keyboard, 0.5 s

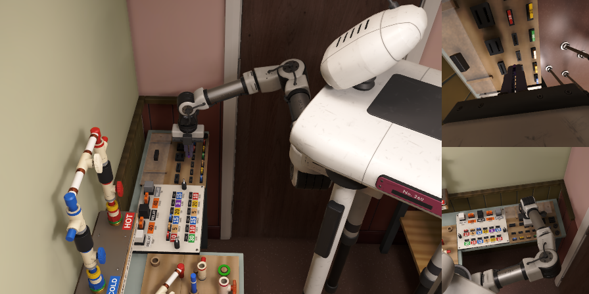R -103 1088 1201, 0 100 -1, 100 0 -2, 4. Base. Camera 1156, 1 66 75, 100 -1 0

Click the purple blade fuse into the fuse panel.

> a25 r22 s105 x4
